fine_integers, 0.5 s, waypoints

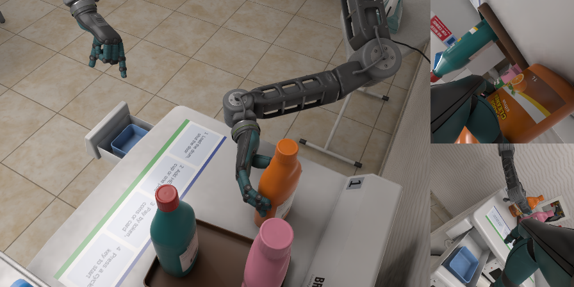R 543 -162 1113, 41 9 -91, -3 100 8, 66, tips 15 -8 124, 15 102 125, 6 43 74, -10 40 66. L 645 384 1106, 18 98 1, -98 18 4, 96, tips 15 11 123, 22 -108 123, 5 -97 126, -12 -97 122. Camera 1031 464 1742, -52 -32 -79, -51 86 0
54319,-16153,111277,-226,27190,1247,6555,1499,-810,12428,1492,10157,12504,628,4332,7407,-1008,4025,6568,64527,38388,110597,-10449,13124,11050,9600,1525,1128,12272,2195,-10789,12341,498,-9689,12579,-1163,-9736,12182

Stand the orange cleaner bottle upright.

54352,-16146,111297,-223,27187,1248,6544,1504,-811,12443,1488,10160,12468,630,4338,7379,-1013,4091,6492,64596,38360,110523,-10441,13151,11060,9600,1511,2666,11437,2098,-12321,11263,450,-11630,11983,-1164,-11481,11686
